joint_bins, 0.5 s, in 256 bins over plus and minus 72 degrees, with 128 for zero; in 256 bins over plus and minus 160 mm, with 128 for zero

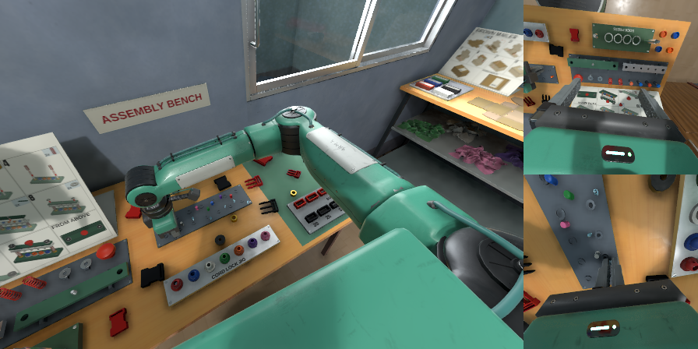R joints 82 8 -97 97 81 -83 -3, 483 84 23, 0 0 -100, -100 -6 0, 5. L joints 101 82 -74 127 -71 111 -132, 386 401 286, -1 0 -100, 0 100 0, 110. Torso joints 560. Base. Camera 126 -31 570, 61 -29 -74, -42 -91 0

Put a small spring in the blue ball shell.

132 129 132 134 132 124 132 14 128 128 128 128 128 128 128 255 128 128 128 128
